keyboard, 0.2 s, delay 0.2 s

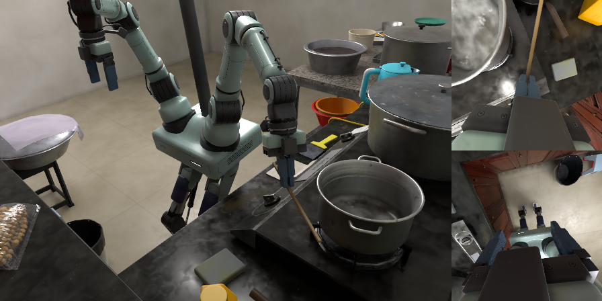R -386 361 1011, 0 100 0, -73 0 68, 94. L 128 523 695, 7 94 -33, -98 0 -20, 6. Camera 669, -2 52 85, 100 4 0

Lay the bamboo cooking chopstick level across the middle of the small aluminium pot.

L> d39 r12 s2 x6
